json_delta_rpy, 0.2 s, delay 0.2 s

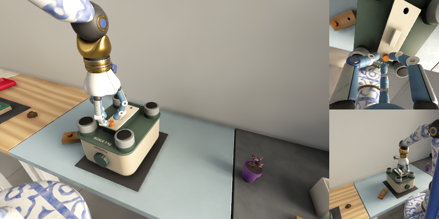R 392 61 189, 0 -1 -100, -6 -100 1, 26, tips 0 -21 146, 18 10 146, -18 10 146. Base. Camera 133 -267 495, 72 39 -57, 51 -86 5

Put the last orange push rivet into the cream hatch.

{"arm": {"position": {"x": -4.0, "y": 41.3, "z": -1.0}, "rotation": {"roll": -0.1, "pitch": -0.1, "yaw": 4.0}, "grip": 0.21}}
